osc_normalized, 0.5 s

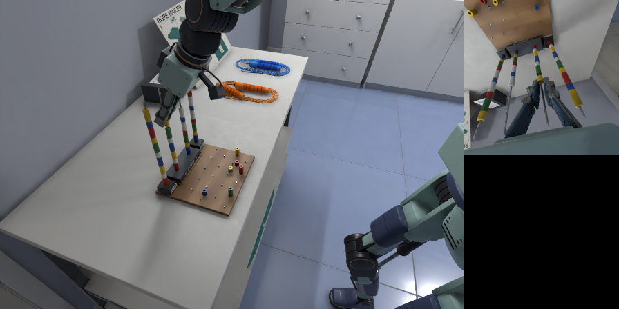R 705 -139 997, 48 -11 -87, 24 97 1, 12. Camera 482 362 1379, 9 -71 -70, -99 -11 -1

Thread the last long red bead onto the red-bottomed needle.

[-0.001, -0.005, -0.035, 0.012, -0.005, -0.001, 0.67]
